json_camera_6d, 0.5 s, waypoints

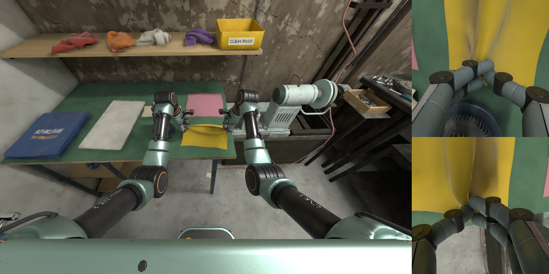R 113 -61 765, -23 41 88, 2 -90 43, 0, tips 0 -16 143, 12 -5 144, -12 -4 144. L -109 -57 762, 23 41 89, 3 91 -42, 0, tips 0 11 142, 12 7 143, -12 -3 143. Base. Head 0 52. Camera 1416, 0 -62 -79
{"right": {"position": [0.113, -0.061, 0.765], "rotation": [-0.972, -0.114, -0.206, 0.016, -0.904, 0.427], "gripper": 0.000, "thumb": [0.000, -0.016, 0.143], "index": [0.012, -0.005, 0.144], "middle": [-0.012, -0.004, 0.144]}, "left": {"position": [-0.109, -0.057, 0.762], "rotation": [0.974, -0.125, -0.191, 0.033, 0.905, -0.423], "gripper": 0.000, "thumb": [0.000, 0.011, 0.142], "index": [0.012, 0.007, 0.143], "middle": [-0.012, -0.003, 0.143]}, "base": [0.000, 0.000, 0.000], "head": [0.001, 0.900]}

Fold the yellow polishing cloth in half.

{"right": {"position": [0.114, -0.103, 0.736], "rotation": [-0.923, -0.169, -0.345, 0.064, -0.953, 0.296], "gripper": 0.000, "thumb": [0.000, 0.000, 0.136], "index": [0.012, -0.015, 0.138], "middle": [-0.012, -0.016, 0.138]}, "left": {"position": [-0.110, -0.098, 0.732], "rotation": [0.928, -0.177, -0.327, 0.079, 0.954, -0.291], "gripper": 0.000, "thumb": [0.000, 0.000, 0.138], "index": [0.012, 0.015, 0.139], "middle": [-0.012, 0.005, 0.139]}, "base": [0.000, 0.000, 0.000], "head": [0.001, 0.900]}
